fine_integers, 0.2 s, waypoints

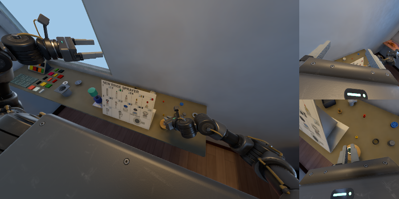R 430 14 984, 46 47 -76, 72 -69 0, 11. L 446 396 1381, 79 -57 -25, -59 -81 -2, 110. Camera 119 25 1602, 55 20 -81, 34 -94 0
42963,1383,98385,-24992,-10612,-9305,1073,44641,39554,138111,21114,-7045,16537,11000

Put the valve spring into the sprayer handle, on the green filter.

42926,1374,98303,-24954,-10613,-9336,2273,44636,39474,138133,21107,-7055,16533,11000
